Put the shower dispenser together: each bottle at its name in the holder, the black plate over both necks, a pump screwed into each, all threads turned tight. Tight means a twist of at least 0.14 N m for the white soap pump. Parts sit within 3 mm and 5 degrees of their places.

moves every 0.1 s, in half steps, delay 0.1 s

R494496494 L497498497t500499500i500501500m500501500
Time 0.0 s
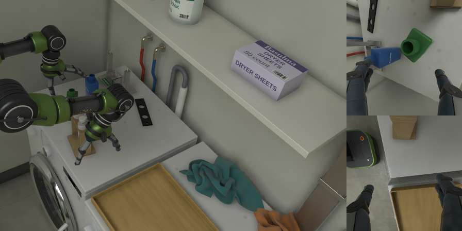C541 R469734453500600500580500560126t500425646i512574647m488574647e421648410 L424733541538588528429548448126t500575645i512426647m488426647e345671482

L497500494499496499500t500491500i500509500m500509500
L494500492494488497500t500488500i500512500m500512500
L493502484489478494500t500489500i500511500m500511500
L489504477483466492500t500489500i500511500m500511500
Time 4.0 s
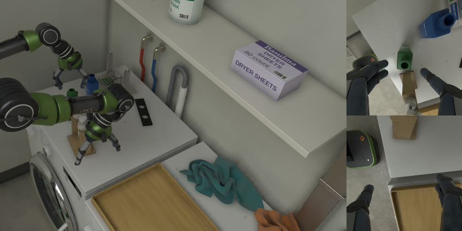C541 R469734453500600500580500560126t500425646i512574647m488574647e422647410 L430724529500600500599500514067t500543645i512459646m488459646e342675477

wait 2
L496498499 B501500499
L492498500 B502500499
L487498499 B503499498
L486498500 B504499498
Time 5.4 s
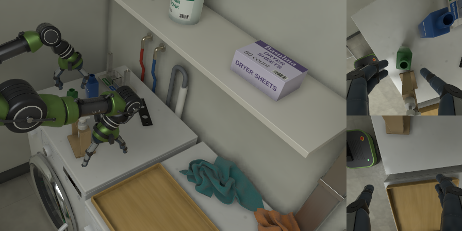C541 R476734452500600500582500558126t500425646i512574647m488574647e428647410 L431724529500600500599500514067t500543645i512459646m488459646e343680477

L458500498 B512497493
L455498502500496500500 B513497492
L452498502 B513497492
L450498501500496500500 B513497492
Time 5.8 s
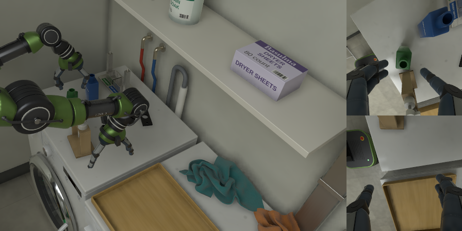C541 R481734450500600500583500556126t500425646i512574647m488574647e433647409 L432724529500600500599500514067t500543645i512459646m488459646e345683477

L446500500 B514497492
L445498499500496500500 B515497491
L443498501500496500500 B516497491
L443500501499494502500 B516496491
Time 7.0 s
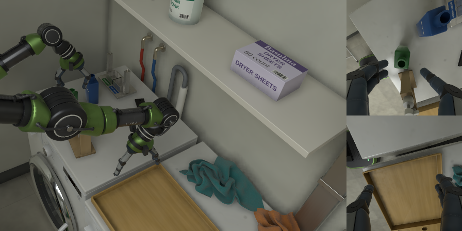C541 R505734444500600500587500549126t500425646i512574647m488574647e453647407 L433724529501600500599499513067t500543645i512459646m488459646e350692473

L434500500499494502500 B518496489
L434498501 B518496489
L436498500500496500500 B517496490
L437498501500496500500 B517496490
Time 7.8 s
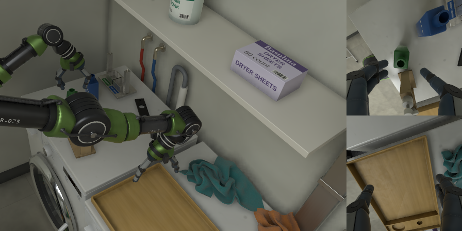C541 R521734438500600500590500544126t500425646i512574647m488574647e467647404 L433724529501600500599499513067t500543645i512459646m488459646e356695469

L442500500501496503500 B516497491
L445498500501496503500 B515497491
L447500501 B514497491
L447498501500496500500 B514497492
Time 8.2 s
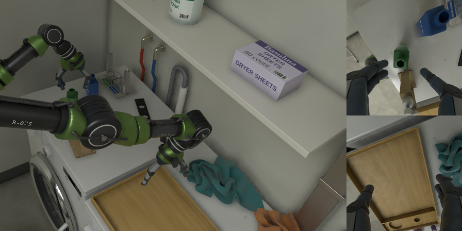C541 R529734435500600500591500541126t500425646i512574647m488574647e474647403 L433724529500600500599500513067t500543645i512459646m488459646e360695466

L448498500500496500500 B514497492
L452498501500496500500 B513497493
L455500500500496500500 B512497493
L458498500 B511497493
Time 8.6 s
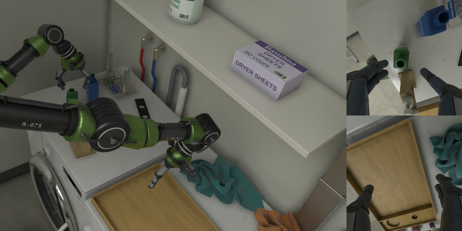C541 R535734432500600500592500539126t500425646i512574647m488574647e480647401 L433724529500600500599500513067t500543645i512459646m488459646e363695464

L461500500 B510498494
L465498500500498500500 B509498495
L467498501500496500500 B509498495
L469500501 B508498495
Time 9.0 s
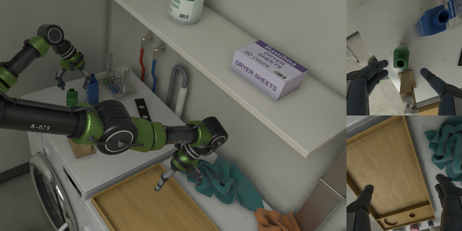C541 R540734430500600500593500538126t500425646i512574647m488574647e484647400 L433724529500600500599500513067t500543645i512459646m488459646e366695461

L472498500 B507499496
L475498499 B506499496
L478498499500498500500 B506499497
L482500499 B504499497
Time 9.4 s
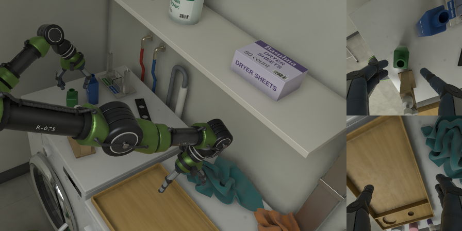C541 R543734429500600500593500536126t500425646i512574647m488574647e487647399 L433724529500600500599500513067t500543645i512459646m488459646e368695459

L487500499 B503499498
L489498499
B502500500
L496498500
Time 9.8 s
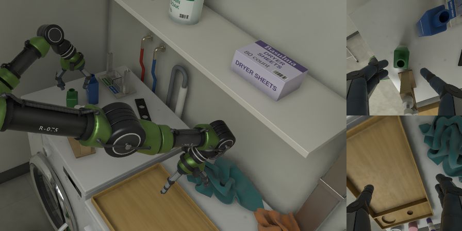C541 R545734428500600500593500536126t500425646i512574647m488574647e488647399 L433724529500600500599500513067t500543645i512459646m488459646e369695458

hold
hold
hold
hold
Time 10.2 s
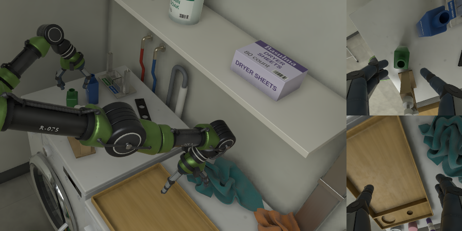C541 R545734428500600500593500536126t500425646i512574647m488574647e489646399 L433724529500600500599500513067t500543645i512459646m488459646e370695458

E507501
E530504
E562508
E594513
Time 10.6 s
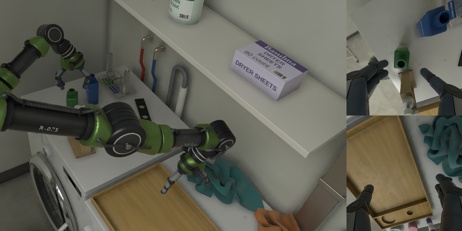C541 R545734428500600500593500536126t500425646i512574647m488574647e489646399 L433724529500600500599500513067t500543645i512459646m488459646e370695458

E613515
E611515
E589512
E555507
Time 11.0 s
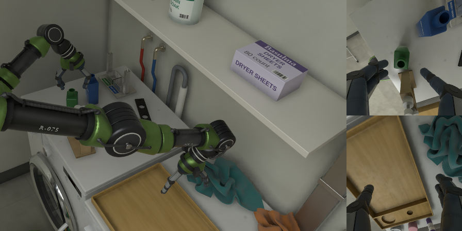C541 R545734428500600500593500536126t500425646i512574647m488574647e489646399 L433724529500600500599500513067t500543645i512459646m488459646e370695458

hold
hold
hold
hold
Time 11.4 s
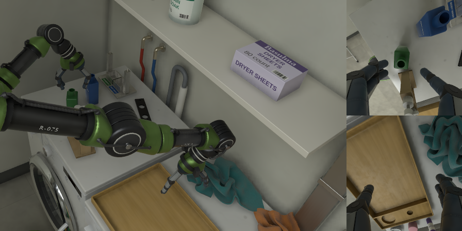C541 R545734428500600500593500536126t500425646i512574647m488574647e489646399 L433724529500600500599500513067t500543645i512459646m488459646e370695458

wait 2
L489510500
L484522503
L484530503500498500500
L489534500
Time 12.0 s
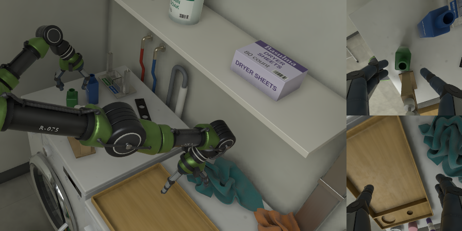C541 R545734428500600500593500536126t500425646i512574647m488574647e489646399 L431726530500600500599500513067t500543645i512459646m488459646e369695458

L495542498
L497552497t500497500i500503500m500503500
L499558498t500492500i500506500m500506500
L499556498t500497500i500503500m500503500
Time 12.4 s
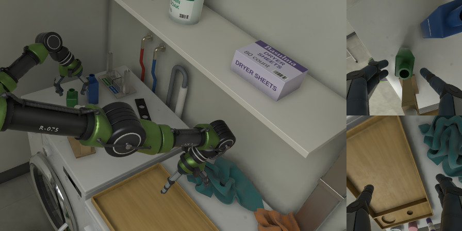C541 R545734428500600500593500536126t500425646i512574647m488574647e489646399 L431734530500600499599500514065t500542645i512460646m488460646e368694456

L499546498t500495500i500505500m500505500
L497534499t500495500i500504500m500504500
L497518499t500484497i500512498m500512498
Lt500495500i500505500m500505500
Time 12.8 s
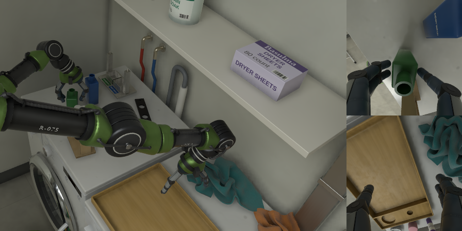C541 R545734428500600500593500536126t500425646i512574647m488574647e489646399 L431742530500600500599500514053t500535645i512465646m488465646e368694455

Lt500496500i500504500m500504500
Lt500497500i500503500m500503500
Lt500483496i500512498m500512498
Lt500473489i500521494m500521494
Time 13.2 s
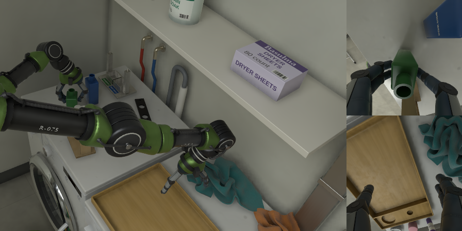C541 R545734428500600500593500536126t500425646i512574647m488574647e489646399 L431742530500600500599500514042t500529645i512470646m488470646e367694454

Lt500472488i500523493m500523493
Lt500472488i500525492m500525492
Lt500473489
L499496498
L499482498
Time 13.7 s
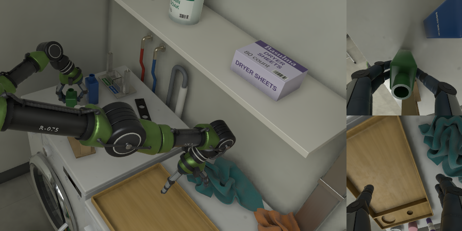C541 R545734428500600500593500536126t500425646i512574647m488574647e489646399 L431742530500600500599500514038t500525644i512471646m488471646e367694454

L504464498502498499500
L513436501503496497500
L527412501504492494500
L545388502503488488500
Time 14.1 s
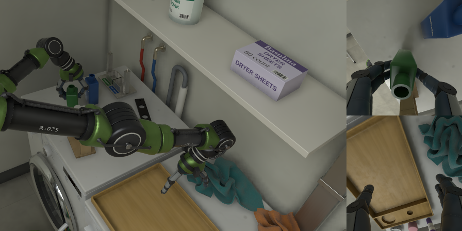C541 R545734428500600500593500536126t500425646i512574647m488574647e489646399 L432735530501600501599499515038t500525644i512471646m488471646e368694455

L562374505504486485500
L575368517504484480500
L578370533506482480500
L576382558506482480500
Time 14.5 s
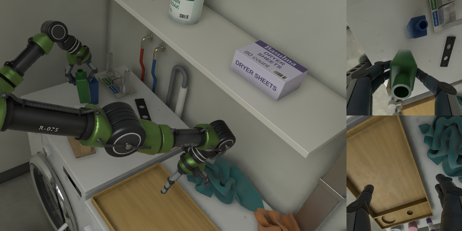C541 R545734428500600500593500536126t500425646i512574647m488574647e489646399 L443714532510599504597489523038t500525644i512471646m488471646e371695461

L571396580509482481500
L557420593509484485500
L542446597509484485500
L519484592506482489500
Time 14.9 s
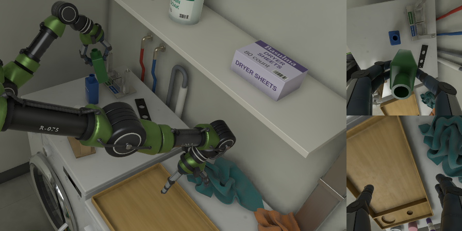C541 R545734428500600500593500536126t500425646i512574647m488574647e489646399 L455698546519598510592478533038t500525644i512471646m488471646e382695475

L504518586504482489500
L498546593498480496500
L502564607496478502500
L515566625493476508500
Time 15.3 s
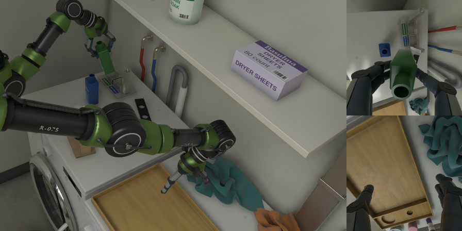C541 R545734428500600500593500536126t500425646i512574647m488574647e488647399 L457701562523597513587474542038t500525644i512471646m488471646e386693483

L526566635492476512500
L533564637491478513500
L533570628493480514500
L528574601494484511500
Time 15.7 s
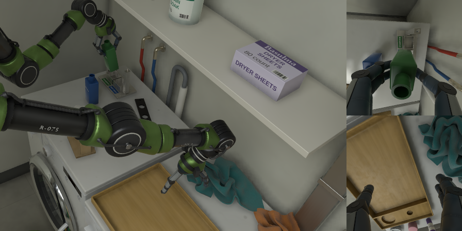C541 R545734428500600500593500536126t500425646i512574647m488574647e489647399 L461713585514598509582483555038t500525644i512471646m488471646e394688497

L521574572498488510500
L511564539
L506548517
L501530502
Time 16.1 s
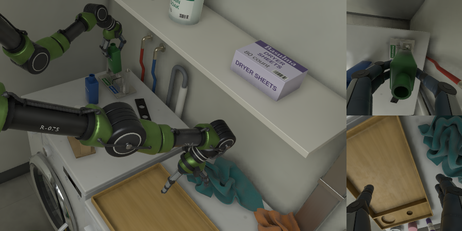C541 R545734428500600500593500536126t500425646i512574647m488574647e488647399 L465725598509599508579489561038t500525644i512471646m488471646e401681509

L499512498
L498502496500500500500
hold
hold
hold
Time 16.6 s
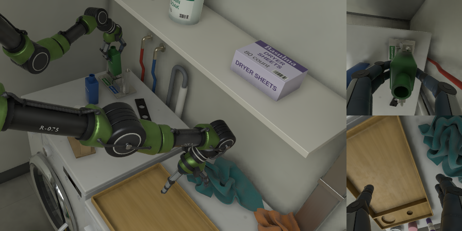C541 R545734428500600500593500536126t500425646i512574647m488574647e488647399 L465728598508599508579489561038t500525644i512471646m488471646e401681509

L500500496502500505500
L499504494504500509500
L500508491507500510500
L500508491508500507500
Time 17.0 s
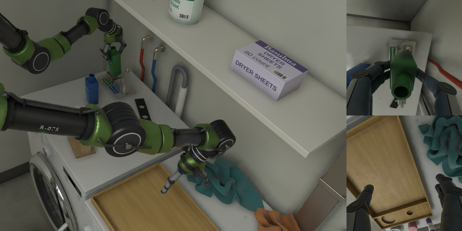C541 R545734428500600500593500536126t500425646i512574647m488574647e488647399 L465729598505599509579490561038t500525644i512471646m488471646e401681509

L501506493t500474490i500526492m500526492
L500504496503500503500
L499502494
L497502488
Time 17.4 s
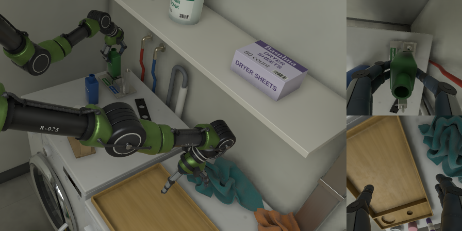C541 R545734428500600500593500536126t500425646i512574647m488574647e488647399 L465731597502599512579491560038t500526644i512471646m488471646e402681508

L495500485
L494500483499500498500
L498500490496500500500
L500502500490500502500
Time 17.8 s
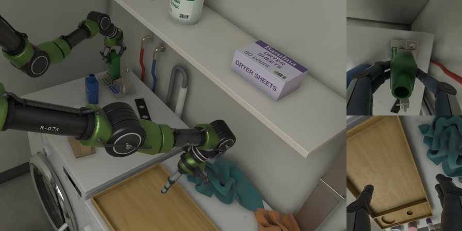C541 R545734428500600500593500536126t500425646i512574647m488574647e488647399 L465731595503599512579491560038t500526644i512471646m488471646e401682506

L503502507487500506500
L502504510487500506500
L501506508487500506500
L501506508488500503500
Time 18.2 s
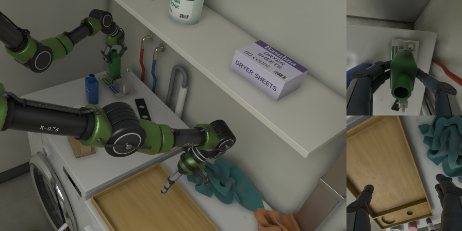C541 R545734428500600500593500536126t500425646i512574647m488574647e488647399 L465732597500600505579496561038t500526644i512471646m488471646e403680510

L501504508488500503500
L501504506490500502500
L500506504
L500508504
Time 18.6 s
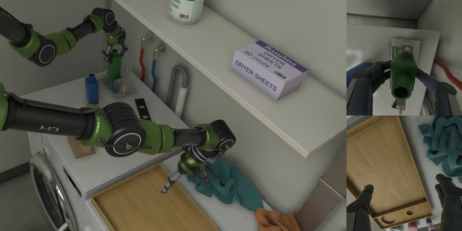C541 R545734428500600500593500536126t500425646i512574647m488574647e488647399 L466733599499600499579502561038t500526644i512471646m488471646e405676515

L499510503
L499510503
L499510503
L498510501
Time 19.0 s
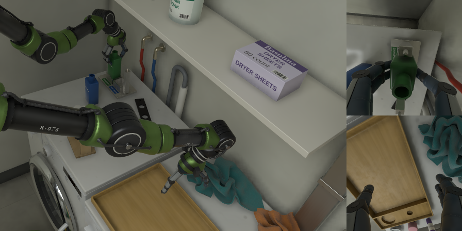C541 R545734428500600500593500536126t500425646i512574647m488574647e488647399 L466736600499600498579502561038t500526644i512471646m488471646e406674516

L499510498
L499510498
L499510498
L499506498
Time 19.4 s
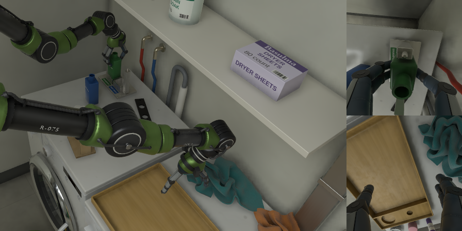C541 R545734428500600500593500536126t500425646i512574647m488574647e488647399 L466738600498600498579502561038t500526644i512471646m488471646e406674517

hold
hold
Lt500476492i500523493m500523493
L499498498500498500500t500489497i500511498m500511498
Lt500501500i500499500m500499500
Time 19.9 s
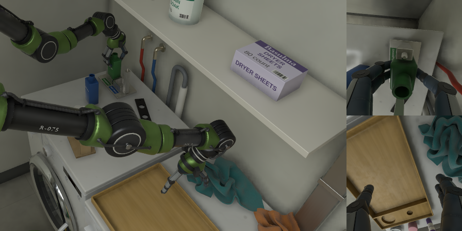C541 R545734428500600500593500536126t500425646i512574647m488574647e488647399 L466739600499600498579502561038t500526644i512471646m488471646e407674517

L498496496500500500500t500501500i500498500m500498500
L499484494t500503500i500497500m500497500
L502466490502502499500t500503500i500497500m500497500
L509438476505502496500t500511500i500491500m500491500
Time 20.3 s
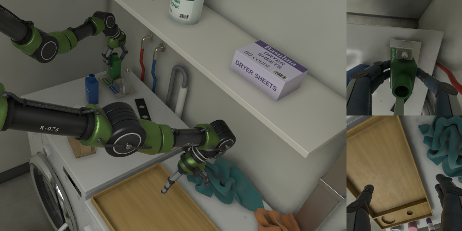C541 R545734428500600500593500536126t500425646i512574647m488574647e488647399 L466738600498600498579502561044t500529644i512468646m488468646e407674517

L518418457508504490500t500513501i500489500m500490500
L529410428513506485500i500492500
L537410407516508482500t500506501
L533424398516508482500
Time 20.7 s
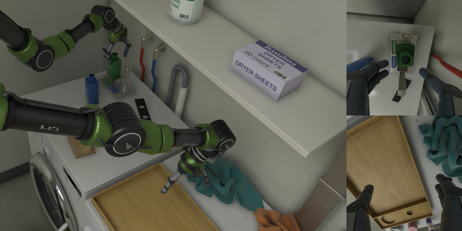C541 R545734428500600500593500536126t500425646i512574647m488574647e488647399 L470725592504600504580494559065t500541645i512459646m488459647e404679510

L521444401514508483500
L494472417508506490500t500501500
L464494431501504497500
L435504437494504507500
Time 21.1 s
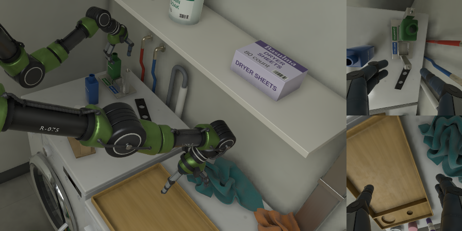C541 R545734428500600500593500536126t500425646i512574647m488574647e488647399 L473716577513598512582482555067t500543646i512458646m488458646e399687497

L413504434491506513500
L399502431488506517500
L395504431486506517500
L408516443487506515500
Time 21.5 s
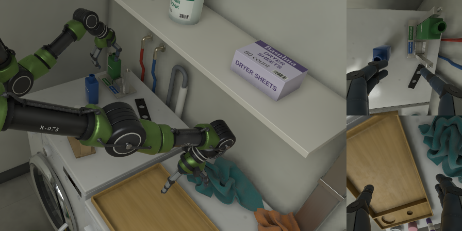C541 R545734428500600500593500536126t500425646i512574647m488574647e488647399 L458717566507600507584491553068t500543646i512458646m488458646e391691488

L428528456488504512500
L455538472
L476538485496502506500
L490528493
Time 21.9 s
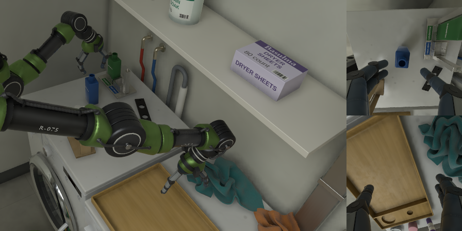C541 R545734428500600500593500536126t500425646i512574647m488574647e489647399 L447722559501600500586499552068t500543646i512458646m488458646e385693482

hold
hold
hold
hold
L499508498499498498500
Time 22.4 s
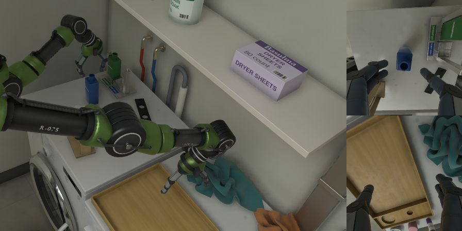C541 R545734428500600500593500536126t500425646i512574647m488574647e489647399 L446725558499600500586500551068t500543646i512458646m488458646e384694480

L499520498
L499530498
L499532498
L497540499
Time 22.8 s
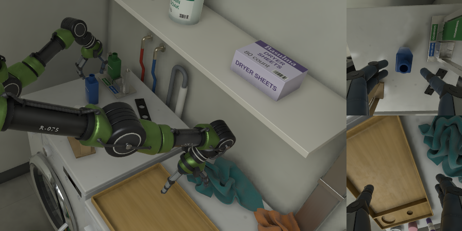C541 R545734428500600500593500536126t500425646i512574647m488574647e489647399 L446728558500600500586500552068t500543646i512458646m488458646e384694480

L497548499t500497500i500503500m500503500
L497554497t500492499i500506500m500506500
L499552498t500497500i500503500m500503500
L499542498t500495500i500505500m500505500
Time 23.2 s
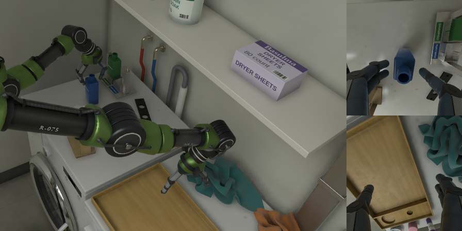C541 R545734428500600500593500536126t500425646i512574647m488574647e489647399 L446737558500600499586500552060t500539645i512462646m488461646e383694479

L499532498t500496500
Lt500486498i500511499m500511499
Lt500495500i500505500m500505500
Lt500496500i500505500m500505500
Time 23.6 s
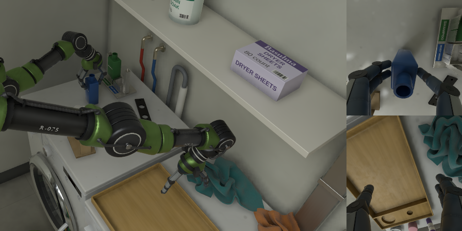C541 R545734428500600500593500536126t500425646i512574647m488574647e489647399 L446742558500600500586500552046t500530645i512468646m488468646e383694478

Lt500502501i500504501m500504501
hold
Li500505500m500505500
Li500500499m500502500
Lt500487497i500509498m500509498
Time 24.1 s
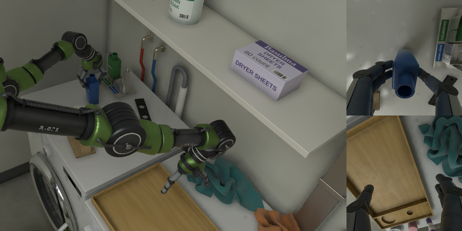C541 R545734428500600500593500536126t500425646i512574647m488574647e489647399 L446742558500600500586500552042t500532646i512472647m488472647e383694478

Lt500475492i500517495m500517495
L499496498t500468487i500524492m500524492
L499482498m500524491
L498466496i500525492m500525491
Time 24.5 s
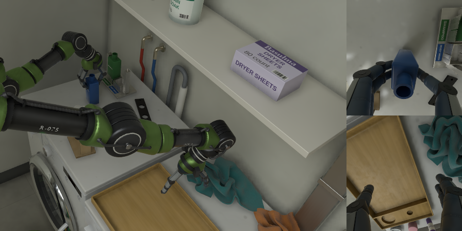C541 R545734428500600500593500536126t500425646i512574647m488574647e489647399 L446742558500600500586500552038t500528644i512473646m488473647e383694478

L499456492499498503500
L499458487498498505500
L502474486494496507500
L503494488493496510500
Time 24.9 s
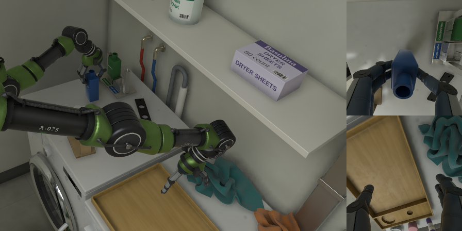C541 R545734428500600500593500536126t500425646i512574647m488574647e489647399 L446735557498600499585502552038t500527644i512473646m488473647e383694478

L491518495496496511500
L479530507499498512500
L482524523501498508500
L502502539503498503500
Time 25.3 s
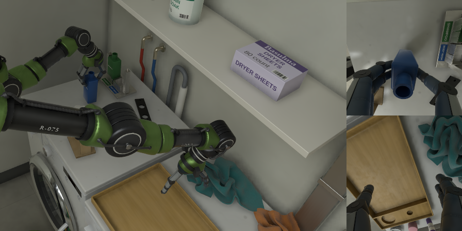C541 R545734428500600500593500536126t500425646i512574647m488574647e489647399 L445738557492600496584509554038t500527644i512473646m488473647e384694479

L532474556506496495500
L558452566508494490500
L579434574509492485500
L594428576510492482500
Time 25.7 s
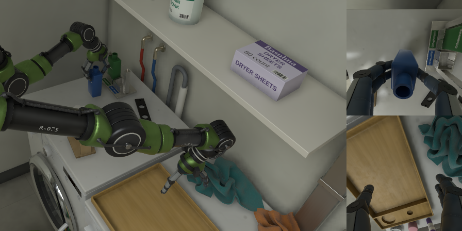C541 R545734428500600500593500536126t500425646i512574647m488574647e489647399 L450734567495600500583504556038t500527644i512473646m488473647e388692486

L594432572509492481500
L586448564507492481500
L572472553506494484500
L558496542505496487500
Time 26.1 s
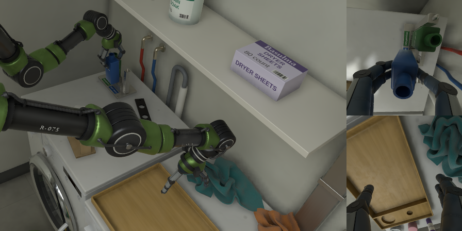C541 R545734428500600500593500536126t500425646i512574647m488574647e488647399 L466724580505600504580494560038t500527644i512473646m488473647e398687497

L540516526
L522526514502498495500
L509520505
hold
